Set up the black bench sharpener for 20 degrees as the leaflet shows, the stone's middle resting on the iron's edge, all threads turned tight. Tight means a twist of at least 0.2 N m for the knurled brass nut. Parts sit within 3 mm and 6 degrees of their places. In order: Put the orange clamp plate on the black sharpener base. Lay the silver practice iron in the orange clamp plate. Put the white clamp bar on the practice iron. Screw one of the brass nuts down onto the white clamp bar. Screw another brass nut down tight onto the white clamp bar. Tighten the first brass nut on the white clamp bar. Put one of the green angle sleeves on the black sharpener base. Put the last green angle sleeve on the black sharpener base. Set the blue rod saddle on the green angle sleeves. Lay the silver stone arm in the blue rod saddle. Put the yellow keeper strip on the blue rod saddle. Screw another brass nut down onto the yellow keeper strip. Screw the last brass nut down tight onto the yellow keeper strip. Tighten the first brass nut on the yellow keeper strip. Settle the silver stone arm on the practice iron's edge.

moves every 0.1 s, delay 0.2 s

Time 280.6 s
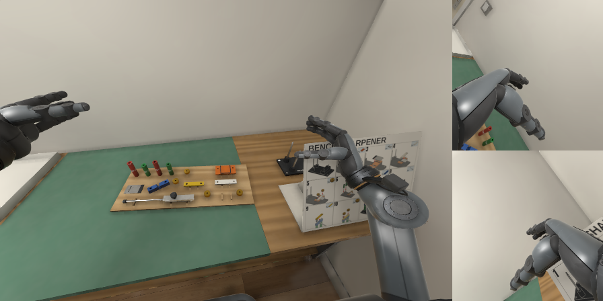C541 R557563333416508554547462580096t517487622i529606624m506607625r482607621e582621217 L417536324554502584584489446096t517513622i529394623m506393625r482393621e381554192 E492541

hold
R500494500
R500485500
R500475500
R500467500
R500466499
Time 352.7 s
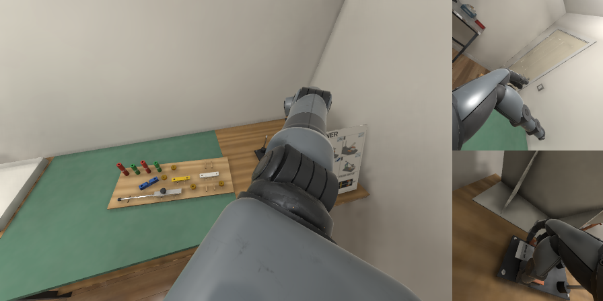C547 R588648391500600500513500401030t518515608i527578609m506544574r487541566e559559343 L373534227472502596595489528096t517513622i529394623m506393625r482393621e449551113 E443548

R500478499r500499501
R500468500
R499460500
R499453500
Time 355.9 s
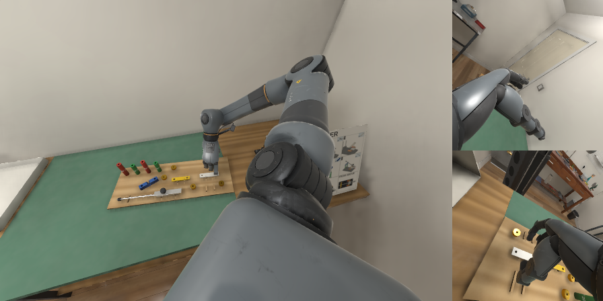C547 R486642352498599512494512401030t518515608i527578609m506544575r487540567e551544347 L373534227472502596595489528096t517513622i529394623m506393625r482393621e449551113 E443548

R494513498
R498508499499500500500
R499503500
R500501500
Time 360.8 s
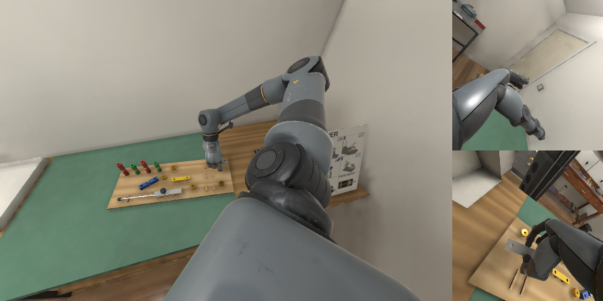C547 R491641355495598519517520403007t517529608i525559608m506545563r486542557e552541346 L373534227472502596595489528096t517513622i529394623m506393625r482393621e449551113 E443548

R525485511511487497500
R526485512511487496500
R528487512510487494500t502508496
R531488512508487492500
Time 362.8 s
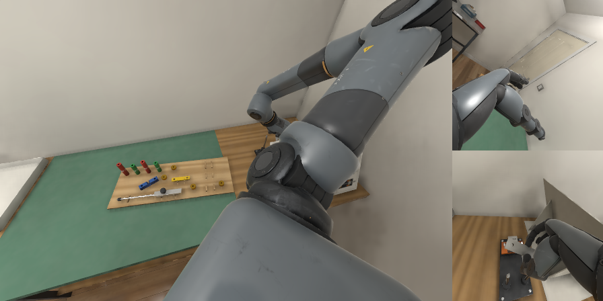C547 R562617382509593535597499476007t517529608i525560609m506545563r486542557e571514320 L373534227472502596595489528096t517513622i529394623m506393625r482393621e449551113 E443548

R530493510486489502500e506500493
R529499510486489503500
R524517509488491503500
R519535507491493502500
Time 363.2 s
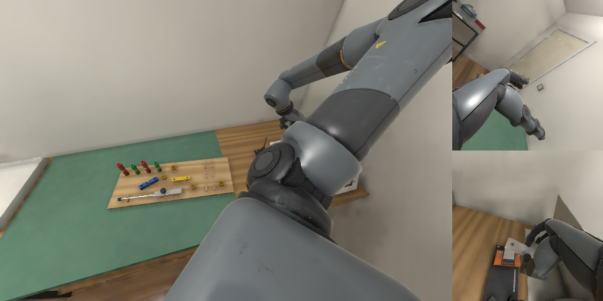C547 R576613386504599514600498492007t517529608i525560609m506545563r486542557e573512316 L373534227472502596595489528096t517513622i529394623m506393625r482393621e449551113 E443548

R510545505495496501500
R503547502
R500543500500500500500
R500534499
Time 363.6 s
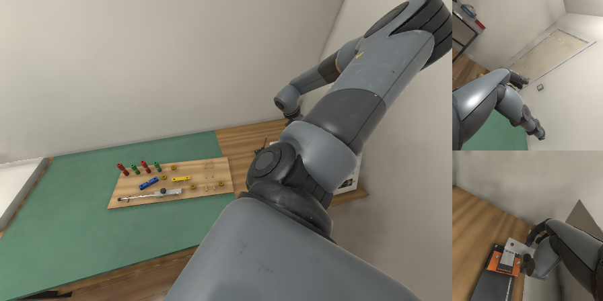C547 R583626389499600500600501502007t517529608i525560609m506545563r486542557e571518324 L373534227472502596595489528096t517513622i529394623m506393625r482393621e449551113 E443548

R500523499
R500514499
R499508500
R500505500
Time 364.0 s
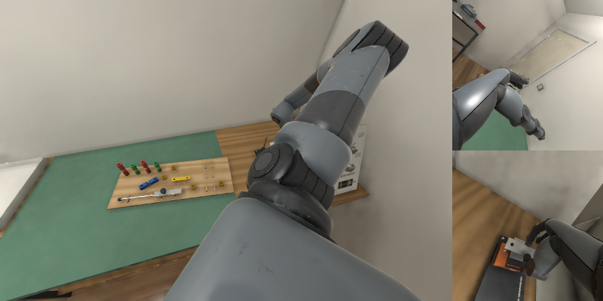C547 R584642389499600500600501502007t517529608i525560609m506545563r486542557e568526332 L373534227472502596595489528096t517513622i529394623m506393625r482393621e449551113 E443548

hold
R500501500
hold
hold
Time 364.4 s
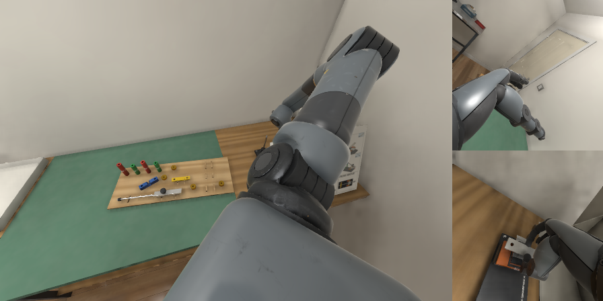C547 R584644389499600500600501502007t517529608i525560609m506545563r486542557e567527333 L373534227472502596595489528096t517513622i529394623m506393625r482393621e449551113 E443548

hold
R500500499499499502500
R501500500498498504500
R501499501497498505500
R501499500497498505500
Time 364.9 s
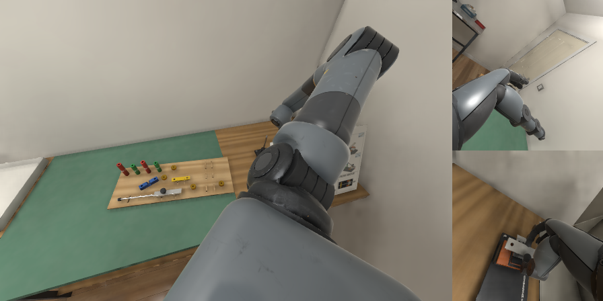C547 R584644389498600499600502503007t517529608i525560609m506545563r486542557e567527333 L373534227472502596595489528096t517513622i529394623m506393625r482393621e449551113 E443548

R501499501498498505500
R501500501498499505500
R501501500498499504500
hold
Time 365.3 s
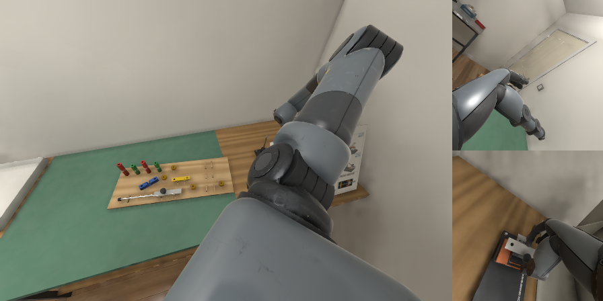C547 R584644389491599495599509506007t517529608i525560609m506545563r486542557e568527332 L373534227472502596595489528096t517513622i529394623m506393625r482393621e449551113 E443548

R501501500500500501500
R501501500500500501500
hold
hold
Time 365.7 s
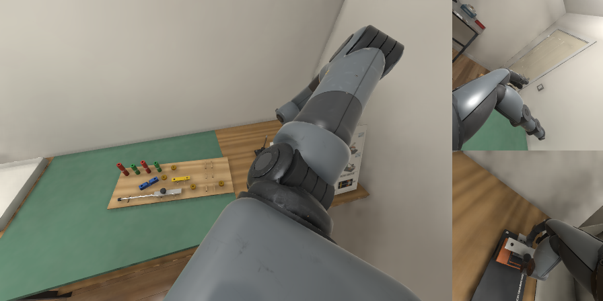C547 R584645389487599493599513506007t517529608i525560609m506545563r486542557e568527332 L373534227472502596595489528096t517513622i529394623m506393625r482393621e449551113 E443548

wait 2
R500502500500500501500
R500503500500500502500
R500503500
R500503500500500501500
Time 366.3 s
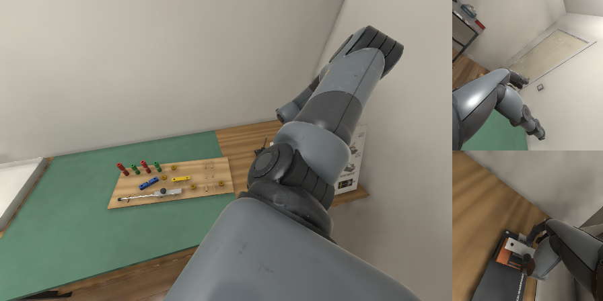C547 R584645389486599493599514507007t517529608i525560609m506545563r486542557e568527332 L373534227472502596595489528096t517513622i529394623m506393625r482393621e449551113 E443548

R500503500500500502500
R501503500500500502500
R501503500500500502500
R501503500
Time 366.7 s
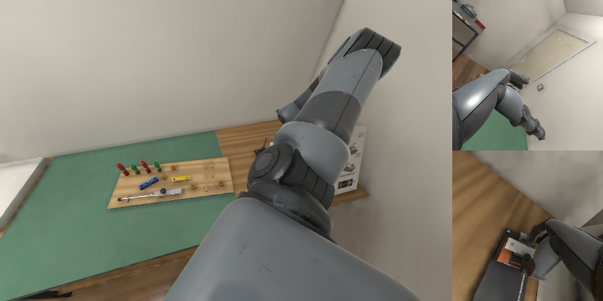C547 R584647389483598493598517506007t517529607i525560609m506545563r486542557e568528333 L373534227472502596595489528096t517513622i529394623m506393625r482393621e449551113 E443548

hold
R500500500
hold
hold
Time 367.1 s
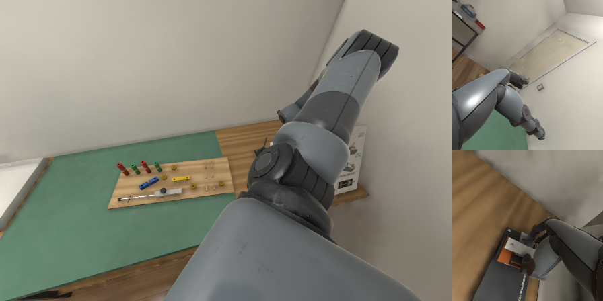C547 R584648389482598493598519506007t518529608i525560609m506545563r486542557e568528333 L373534227472502596595489528096t517513622i529394623m506393625r482393621e449551113 E443548

hold
hold
hold
Rt501505498i500496499
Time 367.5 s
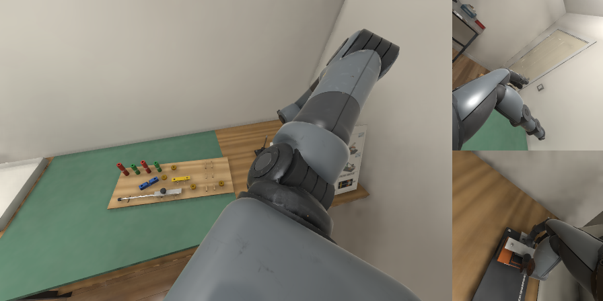C547 R584648389482598493598519507007t518529608i525560609m506545563r486542557e567528333 L373534227472502596595489528096t517513622i529394623m506393625r482393621e449551113 E443548

Rt500502499i500499500
Rt500499500i500501500
R500500500t500499500i500502500
Rt500498500i500502500
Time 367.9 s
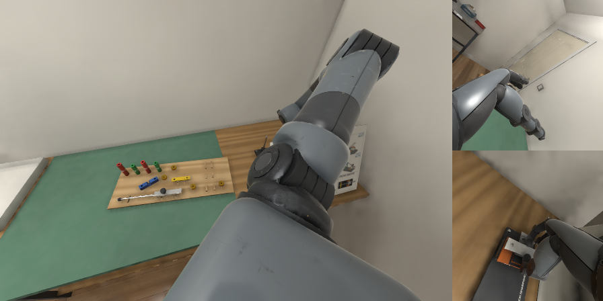C547 R584648389482598493598519507007t517529608i525560609m506545563r486542557e567528333 L373534227472502596595489528096t517513622i529394623m506393625r482393621e449551113 E443548

Rt500497500i500503500
Rt500494500i501508500m500499502r500499502
Rt500494500i501512500m500500506r500499505
Rt500496500i501512500m500500506r500499505
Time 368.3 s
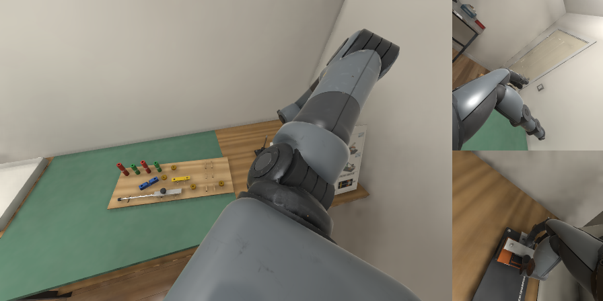C547 R584648389482598493598519506011t517526608i525563609m506545563r486542557e567528333 L373534227472502596595489528096t517513622i529394623m506393625r482393621e449551113 E443548

R500500500m500500506r500499506
Ri500505501m500500505r500499505
Ri500502501m500500505r500499504
R500499500i500500501
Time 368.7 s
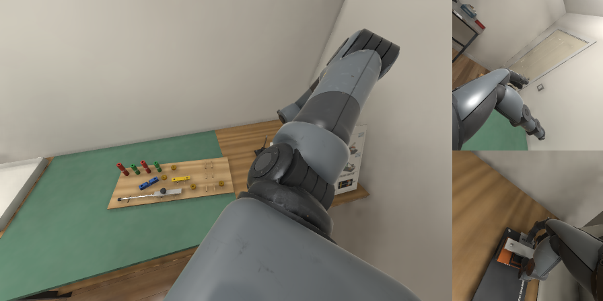C547 R584647389482598493598519506022t517521608i527575608m506544571r487541563e567528333 L373534227472502596595489528096t517513622i529394623m506393625r482393621e449551113 E443548

R500498500i500499500m500500502r500500501
Ri500498500
Ri500498500
R500500500i500497500
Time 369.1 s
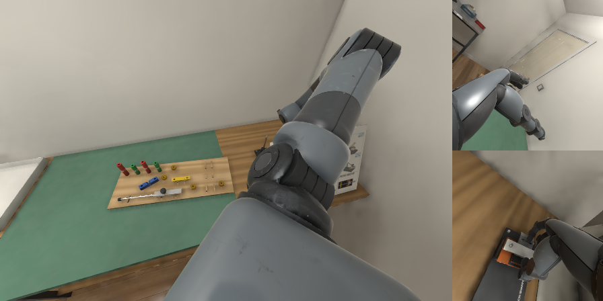C547 R584647389482598493598519506022t517521608i527575609m506544575r487540566e568528333 L373534227472502596595489528096t517513622i529394623m506393625r482393621e449551113 E443548

hold
Ri500498500
hold
hold
R500494500
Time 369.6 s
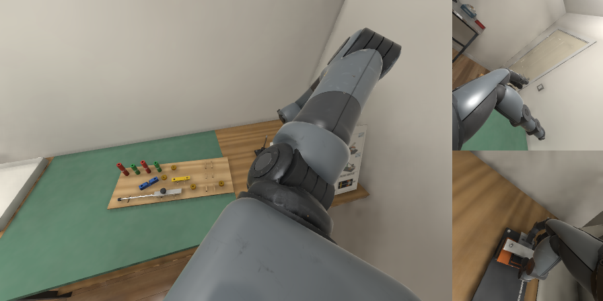C547 R584647389482598493598519506020t517521608i526572609m506544575r487540566e568528333 L373534227472502596595489528096t517513622i529394623m506393625r482393621e449551113 E443548

R500487500
R500482500
R500479499
R500478499
